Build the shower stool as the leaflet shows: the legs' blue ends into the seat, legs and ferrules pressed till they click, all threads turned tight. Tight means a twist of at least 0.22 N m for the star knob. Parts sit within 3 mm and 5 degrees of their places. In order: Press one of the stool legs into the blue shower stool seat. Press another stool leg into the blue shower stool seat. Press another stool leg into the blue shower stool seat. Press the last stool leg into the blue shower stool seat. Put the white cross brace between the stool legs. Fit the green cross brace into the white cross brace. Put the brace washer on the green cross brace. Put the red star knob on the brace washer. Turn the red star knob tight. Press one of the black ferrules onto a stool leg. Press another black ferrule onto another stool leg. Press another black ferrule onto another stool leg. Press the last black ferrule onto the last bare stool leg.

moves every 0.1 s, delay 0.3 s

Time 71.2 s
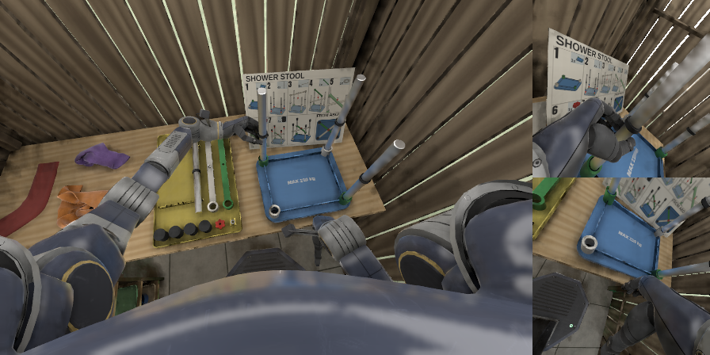C563 R539659275502592460517539591096t515488623i521606624m504606625r487607622l472604602e571604202 L497643360583531453450503413025t523472624i517431625m504432625r488436621l472434609e423608290 E494564

L498499500t497500500r500499500
L487499506
L475500512501500501500t499497500i501503500m500503500r500502500l500503500
L468501510505502503500t500490498i500505499m500502499
L467503504509504505500t500497500i500503500m500502500
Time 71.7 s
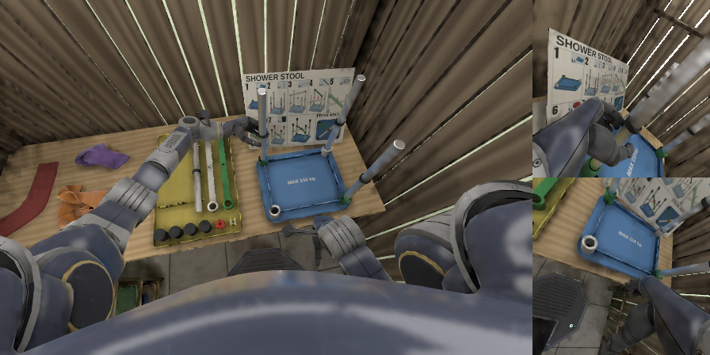C563 R539659275502592460517539591096t515488623i521606624m504606625r487607622l472604602e571604202 L496643360583531453450502413034t516478624i520429625m504429625r488429621l472426609e423608290 E494564

L470505498512506508500t501489498i500506499m500503500r500501500
L473506493514506509500t499503501i500499501m500501501
L475505491514506510500
L475506491514507510500t499506501m500499500
L476506492515507509500i500499500e485495495
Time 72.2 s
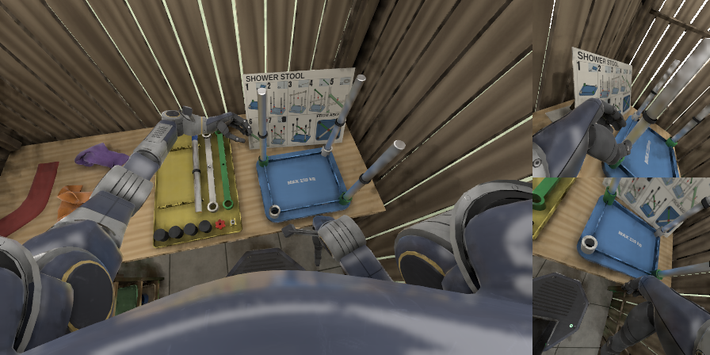C563 R539659275502592460517539591096t515488623i521606624m504606625r487607622l472604602e571604202 L481645364578542453445508417024t516471624i521433625m504432625r488431621l472429609e421603294 E494564

L477506492514507509500
L477505492514506510500
L477505492514506510500
L477506491514507509500
L477506491514507509500
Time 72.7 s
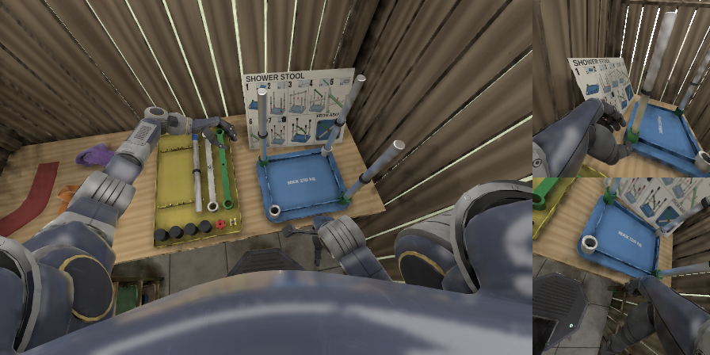C563 R539659275502592460517539591096t515488623i521606624m504606625r487607622l472604602e571604202 L466650360563567460433519428028t515475624i521432626m504432625r488431621l472429609e413602290 E494564

L477506491514506509500
L477506491515506510500
L477506491514507510500
L477506491514507509500e488500485
L477507491514507509500
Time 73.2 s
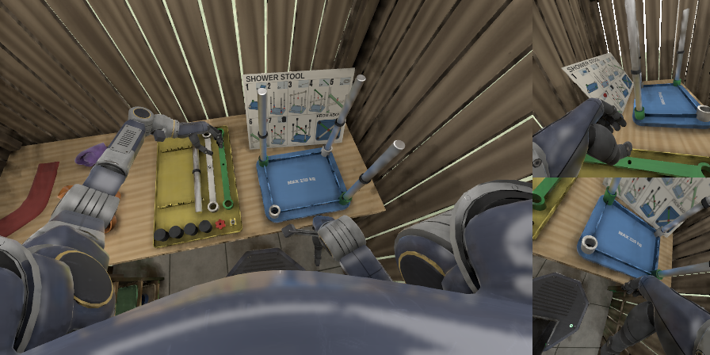C563 R539659275502592460517539591096t515488623i521606624m504606625r487607622l472604602e571604202 L453654357545586474422524442028t515475624i521432626m504432625r488431621l472429609e405603283 E494564

L476507491514506510500
L476508490514506510500
L477509491514507509500
L481512494514507509500
L486515497514506510500
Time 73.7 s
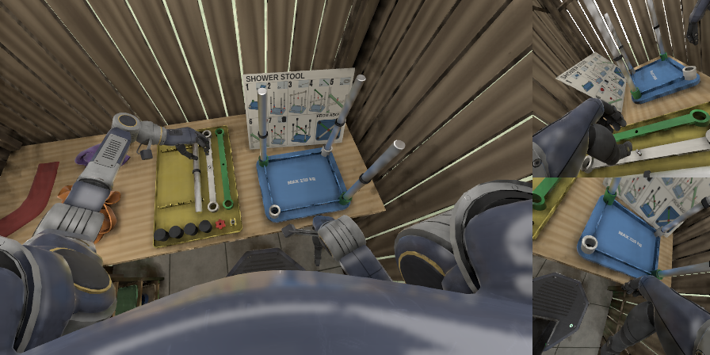C563 R539659275502592460517539591096t515488623i521606624m504606625r487607622l472604602e571604202 L439658353526596495411522459028t515475624i521432626m504432625r488431621l472429609e400605273 E494564

L492519501513506509500e501505490
L497519504512505508500
L500516504509504506500
L501511502507503504500
L500506500504502503500
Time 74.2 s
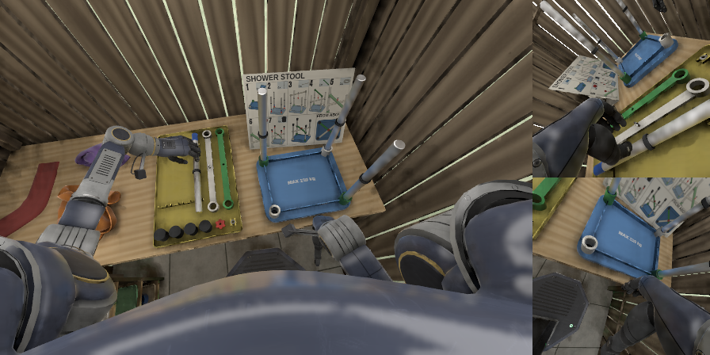C563 R539659275502592460517539591096t515488623i521606624m504606625r487607622l472604602e571604202 L429666353510598519404515476028t515475624i521432626m504432625r488431621l472429609e399608265 E494564

hold
L500499499500500500500
hold
L501501500
L501509500
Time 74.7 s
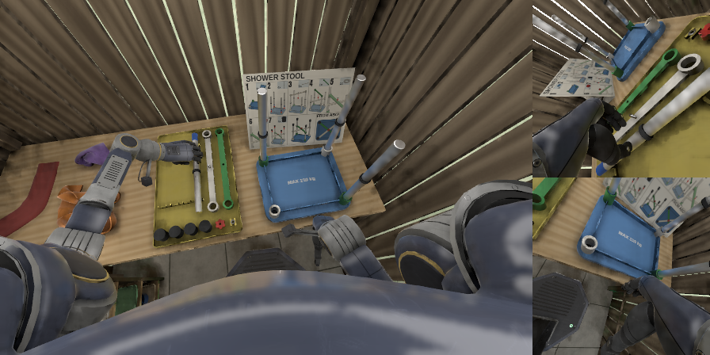C563 R539659275502592460517539591096t515488623i521606624m504606625r487607622l472604602e571604202 L428671354504596529402510482028t515475624i521432626m504432625r488431621l472429609e401610264 E494564

L501517499
L500520499
L500519499
L501514499
L501509499
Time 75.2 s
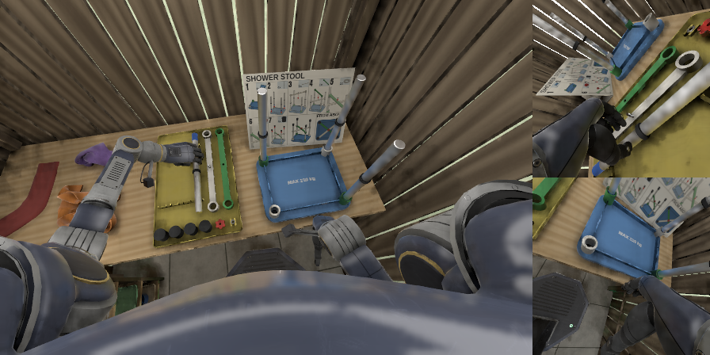C563 R539659275502592460517539591096t515488623i521606624m504606625r487607622l472604602e571604202 L428675354505596529402510482028t515475624i521432626m504432625r488431621l472429609e402611265 E494564

L500505499
hold
hold
Lt500496500i500505500m500504500r500504500l500504500
Lt500495500i500506500m500505500r500505500l500505500
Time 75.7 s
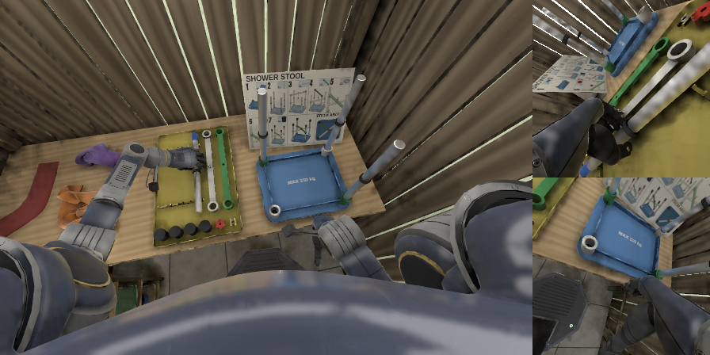C563 R539659275502592460517539591096t515488623i521606624m504606625r487607622l472604602e571604202 L428683354505596529402510482028t515475624i521432626m504432625r488431621l472429609e404612266 E494564

Lt500495500i500506500m500505500r500505500l500505500
Lt500498500i500501499m500499500r500505500l500505500
Lt501496499i500504499m500501499r500505500l500505500
Lt501492498i500506498m500502499r500504500
Lt501489497i500508498m500504499r500502499
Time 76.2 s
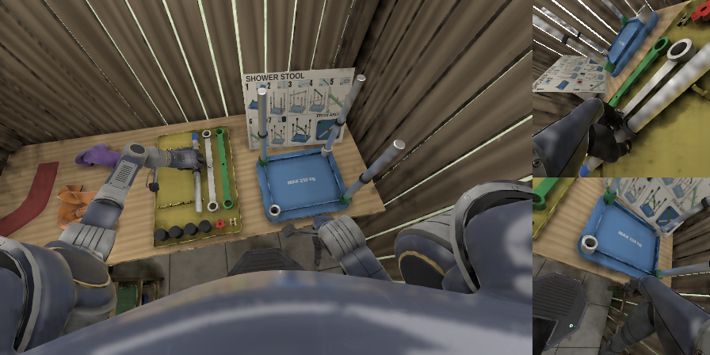C563 R539659275502592460517539591096t515488623i521606624m504606625r487607622l472604602e571604202 L428683354505596529402510482022t515472625i521435626m504435626r488436621l472434609e404612266 E494564

Lr500502499
Lt501489497i500508498m500504499l500501500
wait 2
L501487499
L501474499498499499500e490494496
L504466499494497498500e487490500
L507464499490495496500e488488505
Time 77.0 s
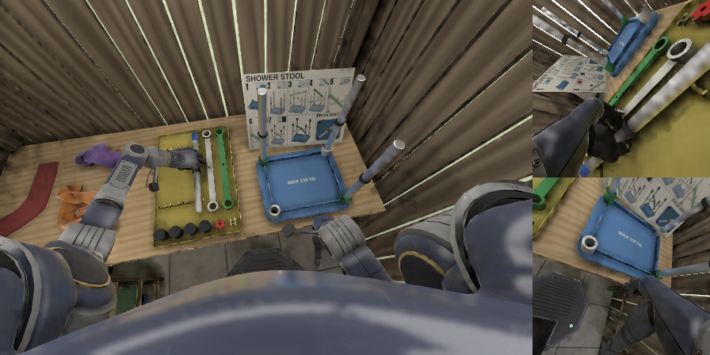C563 R539659275502592460517539591096t515488623i521606624m504606625r487607622l472604602e571604202 L428682354505596529402510482020t515471624i522436626m504435625r487438622l472440609e404612266 E494564

L509463499487494495500
L511463499485494495500
L511464499484493495500
L511464499484493494500
L511464498484493494500e493484515
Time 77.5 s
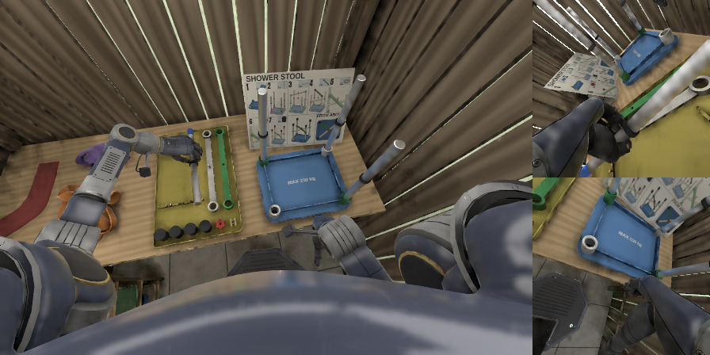C563 R539659275502592460517539591096t515488623i521606624m504606625r487607622l472604602e571604202 L431664354509599513405512472020t516471624i522436626m504435625r487439621l472440609e399607267 E494564

L513465496484494494500e493484514
L517468492484494494500e496489510
L522471488485495493500e499494506
L527474482485496491500e501499502
L532478478485497490500t499488497i499508498e503504498
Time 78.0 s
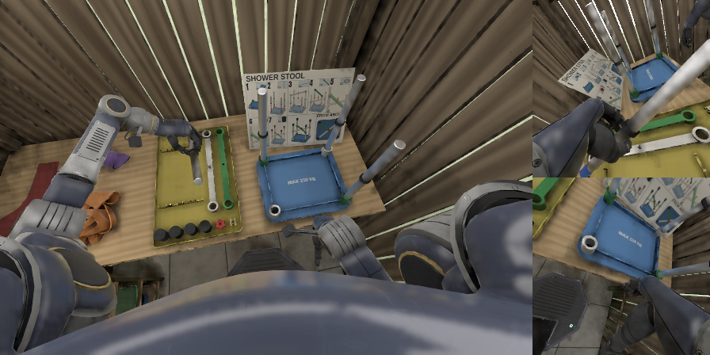C563 R539659275502592460517539591096t515488623i521606624m504606625r487607622l472604602e571604202 L438645351519597485410511457020t515471624i522436626m504435625r487439621l472440609e395599274 E494564

L535483474486498489500e504509494
L537486471486499489500
L538487470486499489500
L539487471487499489500
L539488471487499489500
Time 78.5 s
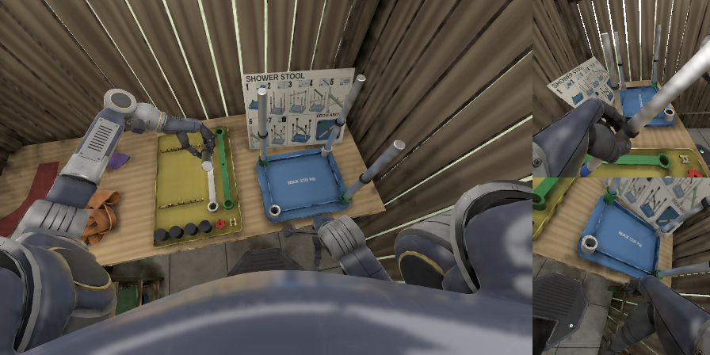C563 R539659275502592460517539591096t515488623i521606624m504606625r487607622l472604602e571604202 L455633339537584461415513449020t515471624i521436626m504435625r487439621l472440609e395599274 E494564

L538488471487499489500e511516487
L538488471487499489500e512516486
L538488470487499489500e515517485
L539490470487499489500e518519483
L538494471487499489500e520519481
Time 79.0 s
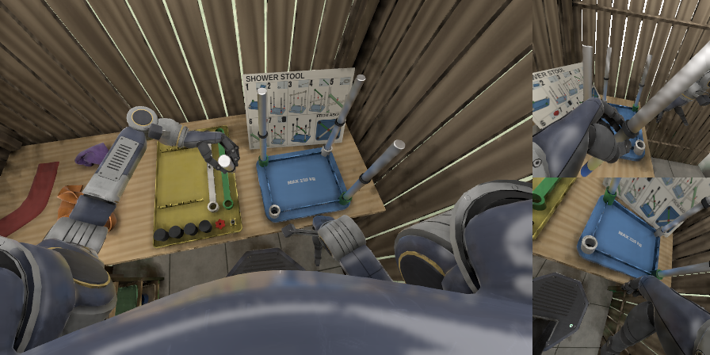C563 R539659275502592460517539591096t515488623i521606624m504606625r487607622l472604602e571604202 L476626323553563443419516443020t514471624i521436626m504435625r487439621l472440609e401608268 E494564

L535503473488499489500e523519479
L530511476489499491500
L523514481492499493500
L516512487494499495500
L508506493
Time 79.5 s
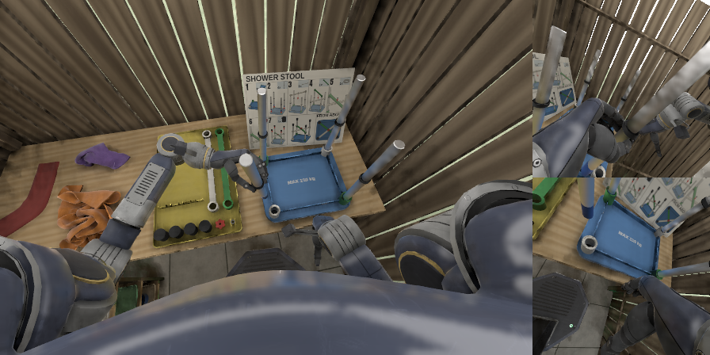C563 R539659275502592460517539591096t515488623i521606624m504606625r487607622l472604602e571604202 L496623307564536432424518438020t514471624i521436626m504435625r487439621l472440609e411619258 E494564

L502502498t502488497i500507498
hold
hold
hold
hold
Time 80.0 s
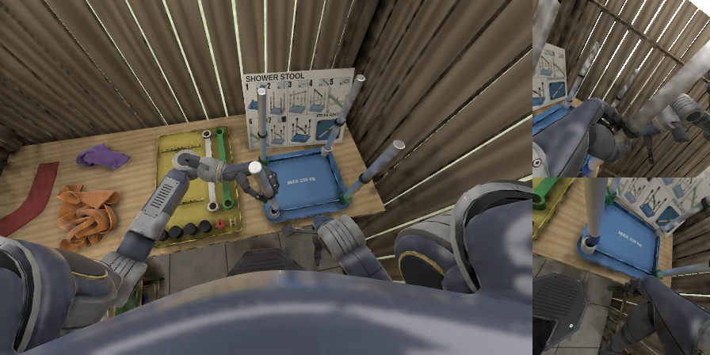C563 R539659275502592460517539591096t515488623i521606624m504606625r487607622l472604602e571604202 L502627303566527430425517436020t514471624i521436626m504435625r487439621l472440609e418623252 E494564

L500505499501500501500
L500510499502500502500
L501509499501500502500
L500506499
L500504499
L499502498
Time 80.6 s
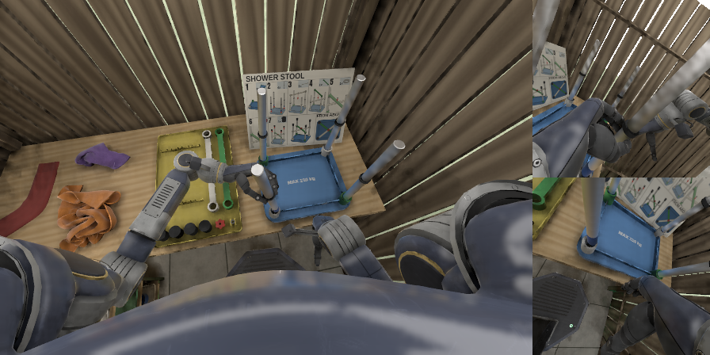C563 R539659275502592460517539591096t515488623i521606624m504606625r487607622l472604602e571604202 L502630303566529431425517436020t515471624i521436626m504435625r487439621l472440609e418623252 E494564

L498501497
L497500497
L498500498500499501500
L500500499499500502500
L505499503496500504500
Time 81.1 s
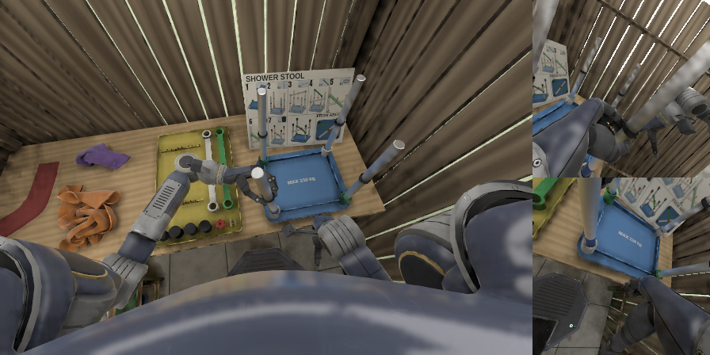C563 R539659275502592460517539591096t515488623i521606624m504606625r487607622l472604602e571604202 L502632302566529430425516436020t515471624i521436626m504435625r487439621l472440609e419623251 E494564

L510499508494500506500
L513501511493500508500
L513502510494500508500
L508504506496500504500
L503506502e498498505
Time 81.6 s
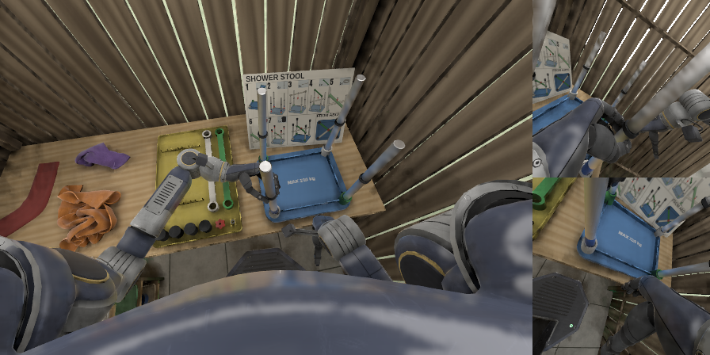C563 R539659275502592460517539591096t515488623i521606624m504606625r487607622l472604602e571604203 L504632305563530429424507435020t515471624i521437626m504435625r487439621l472440609e417622255 E494564

L501504500500499500500
hold
hold
hold
L500506498t503476492i499513496m500506498r501503499
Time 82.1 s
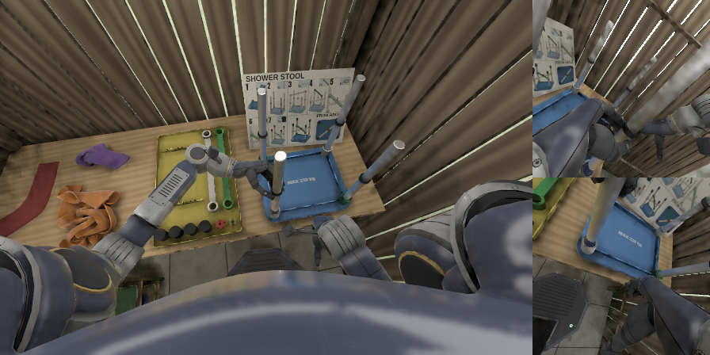C563 R539659275502592460517539591096t515488623i521606624m504606625r487607622l472604602e571604202 L507634307562530427424499435020t515471624i521436626m504435625r487439621l472440609e416620261 E494564

L500512498t505461482i499521492m500511496r501505498
L500514499t507454473i499526488m501513494r501506498
L500513499t507455474i499527488m501514494
L500511498t507454474i500529488m501515494l500502500
L501509498500500501500i504528488
L500511499
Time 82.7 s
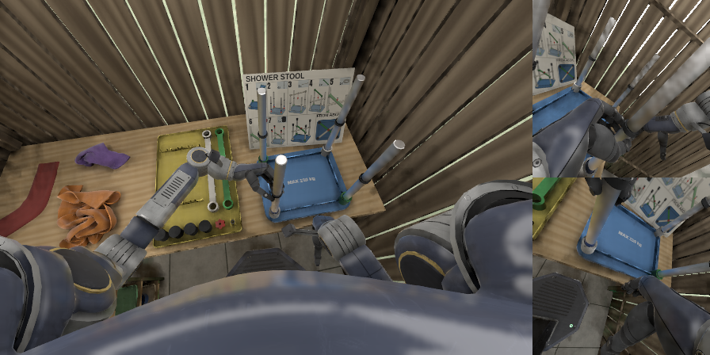C563 R539659275502592460517539591096t515488623i521606624m504606625r487607622l472604602e571604202 L507638307562530427424499435018t515469624i520436626m504435625r488439621l472440609e417621261 E494564

L500513499
L500516499
L500518499
hold
L501513498
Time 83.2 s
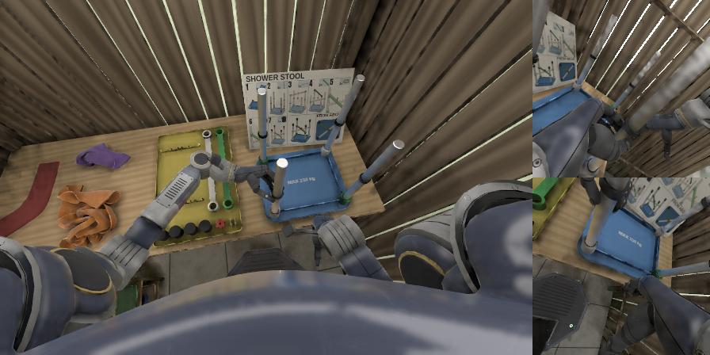C563 R539659275502592460517539591096t515488623i521606624m504606625r487607622l472604602e571604203 L507642308563529428424501435018t518469624i520436626m505436625r488440621l472441609e419622261 E494564

hold
hold
L501506498
L501500498t499465484i500523492m500511496r500504499
L501500498t499487496i500508498m500504499r500501500
Lt501501500i500499500m500499500r500499500l500499500
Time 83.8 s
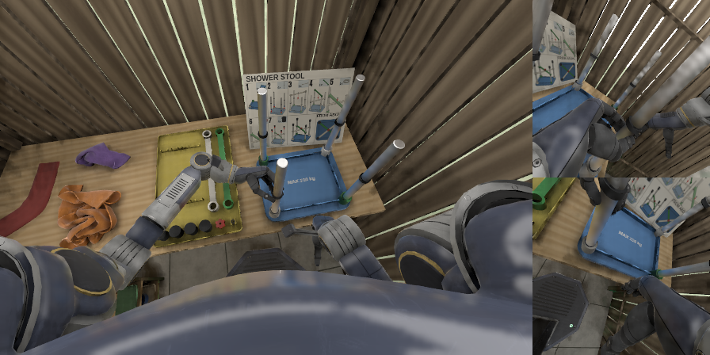C563 R539659275502592460517539591096t515488623i521606624m504606625r487607622l472604602e571604203 L507643308563529428424502435017t523468624i520436626m505436625r488440621l472441609e419622261 E494564

L501501498500500501500t501502500i500498500m500498500r500498500l500497500
Lt501502500i500497500m500497500r500496500l500496500
Lt500503500i500496500m500496500r500495500l500495500
Lt496508500i500494500m500493500r500491500l501489500
Lt493508500i501496500m499496500l500490500
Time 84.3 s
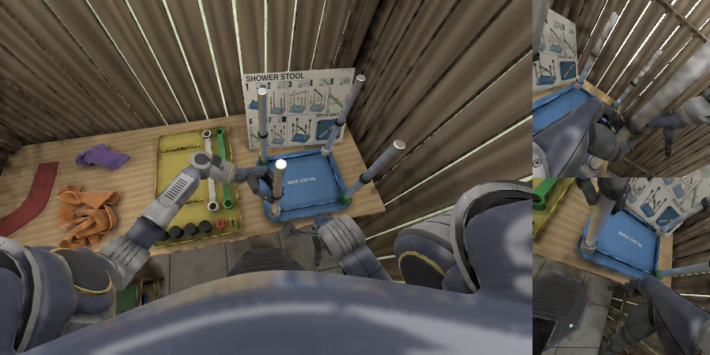C563 R539659275502592460517539591096t515488623i521606624m504606625r487607622l472604602e571604202 L507643307562530428424500435023t523472624i520434626m505434625r488438621l472440609e419622260 E494564

Lt493504500i501498499l500491500
Lt496500500r500498500l500496500
L498500501t498498500
L490500511e493494511
L480500522t499496500i500503500m500503500r500503500l500503500e489490520
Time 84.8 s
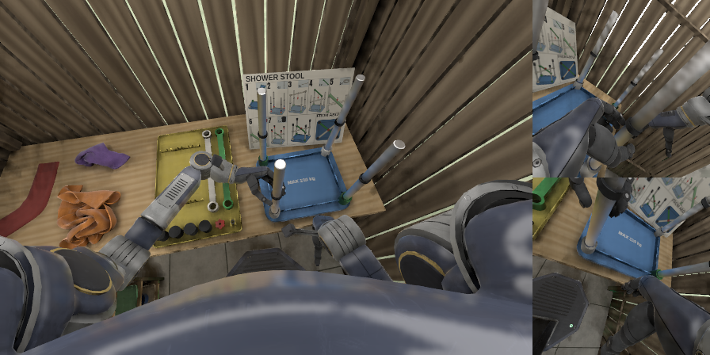C563 R539659275502592460517539591096t515488623i521606624m504606625r487607622l472604602e571604202 L507643307562530428424500435036t517479624i520429626m504428625r488429621l472427609e419622260 E494564

L470500530501501501500t500490498i500504499m500503499e489487525
L464500532503501502500t499498500i500502500m500503500e489485525
L462500522508503504500t500490498i500505499m500503499e486485517
L462502510513505506500t502480494i500510498m500506499e484488507
L463503503516506507500t500503500i500500501m500500501e484490501
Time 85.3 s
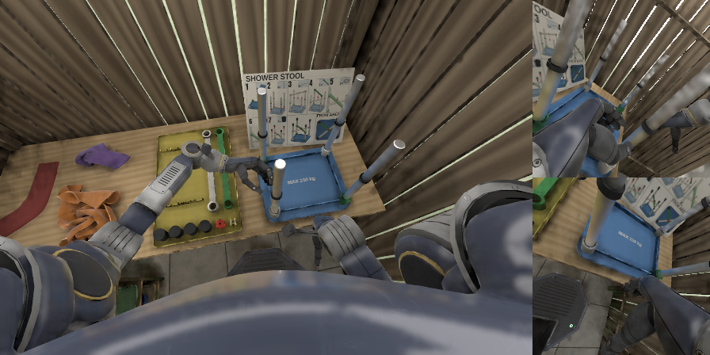C563 R539659275502592460517539591096t515488623i521606624m504606625r487607622l472604602e571604202 L497643317561532427424499435026t516472624i521431625m504431625r488431621l472429609e415618268 E494564

L463503501517507508500t499510502m500498501e484490499
L463502502516507508500e484489498
L463503503516507508500e485490498
L466506505516507508500e487490499
L470508508516507508500e489491501
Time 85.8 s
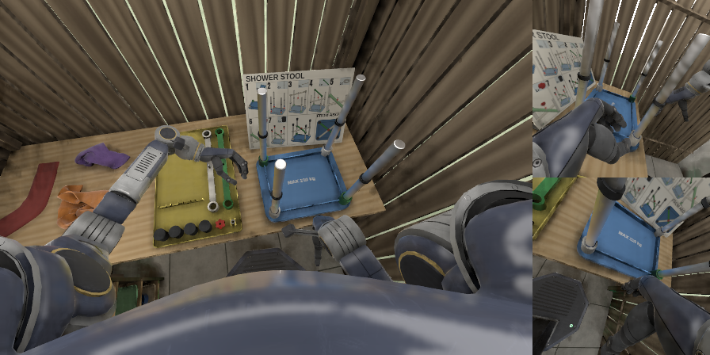C563 R539659275502592460517539591096t515488623i521606624m504606625r487607622l472604602e571604202 L476645323549557434417506444024t515471624i521433626m504432626r488431621l472429609e407611272 E494564

L474512512516506508500e493492504
L478516516516506508500e496492507
L482519520516507508500
L485522522516507508500
L486522523516506508500
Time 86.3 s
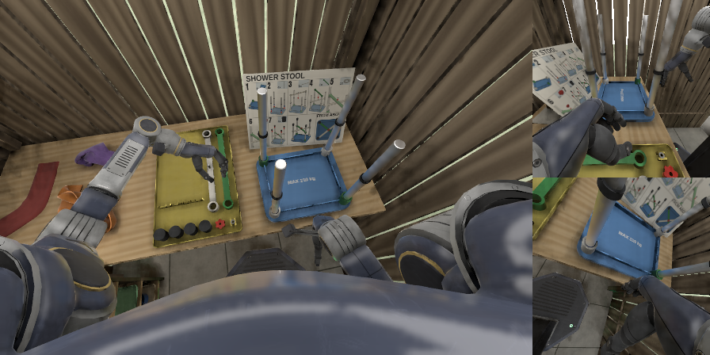C563 R539659275502592460517539591096t515488623i521606624m504606625r487607622l472604602e571605202 L458651329532581450410508457028t515474624i521432626m504432626r488431621l472429609e401607271 E494564

L486522523517506508500
L486523522517506508500
L486523522516506508500
L487521521515506507500
L488519519514505507500e503498506
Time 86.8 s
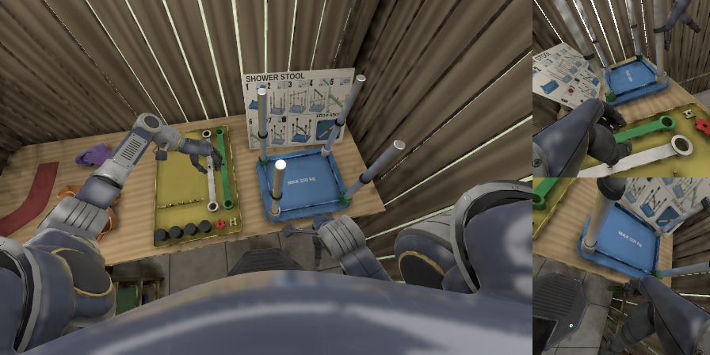C563 R539659275502592460517539591096t515488623i521606624m504606625r487607622l472604602e571604202 L449664342514596474405506471028t515474624i521432626m504432626r488431621l472429609e402604277 E494564

L491515515511504505500e502499505
L493510510508503504500e502500503
L497505505
hold
L500500499501500500500
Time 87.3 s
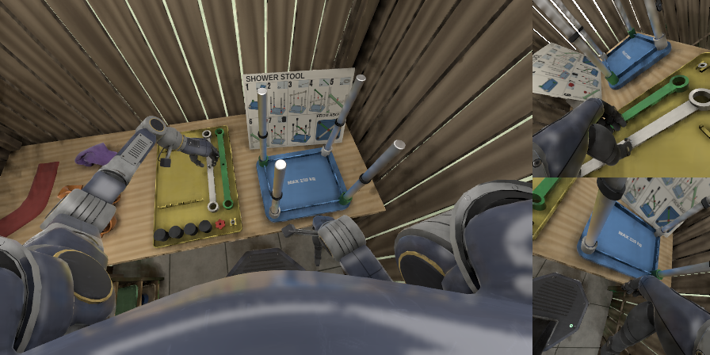C563 R539659275502592460517539591096t515488623i521606624m504606625r487607622l472604602e571604202 L442675354501600497402501481028t515474624i521432626m504432626r488431621l472429609e404603281 E494564

hold
hold
L501508499
L501516499
L501518499
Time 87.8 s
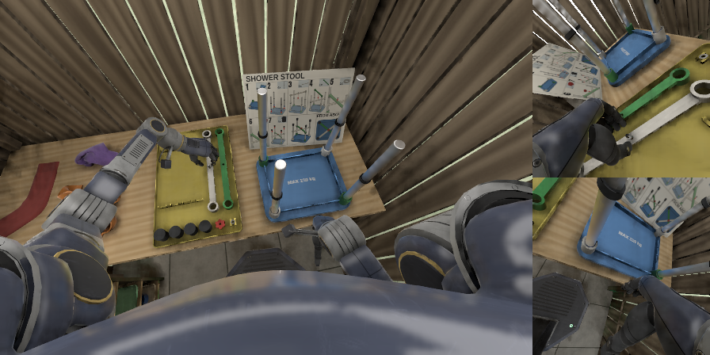C563 R539659275502592460517539591096t515488623i521606624m504606625r487607622l472604602e571604202 L441676355500600500402500482028t515474624i521432626m504432626r488431621l472429609e404604281 E494564

L501516499
L501513499
L500509499
L500504499
hold
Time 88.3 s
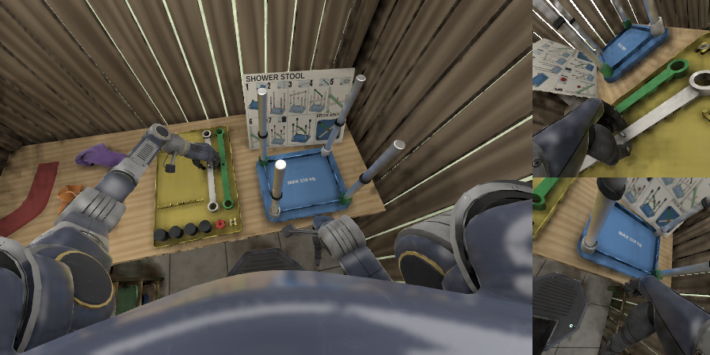C563 R539659275502592460517539591096t515488623i521606624m504606625r487607622l472604602e571604202 L442684355500600500402500482028t515474624i521432626m504432626r488431621l472429609e408605282 E494564

Lt500496500i500505500m500505500r500504500l500505500
Lt500495500i500506500
L500501499i500506500m500506500r500504500l500505500
Lt500501500i500508499m500501499r500504500l500506500
Li500509499r500504500l500506500
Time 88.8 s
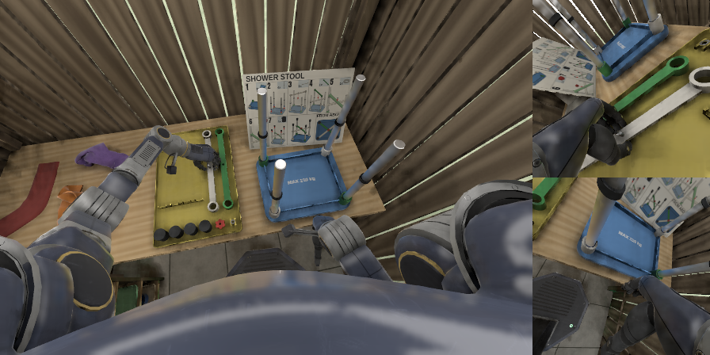C563 R539659275502592460517539591096t515488623i521606624m504606625r487607622l472604602e571604202 L442685355500600500402500481024t515473624i521433626m504434626r488433621l472432609e409606283 E494564

Li500509499r500504500l500506500
Lt501493499i500505499m500503500r500501500
Lt501487497i500507497m500504499
Lt502482495i500509496m500505499r500501500
Lt501484496r500502499
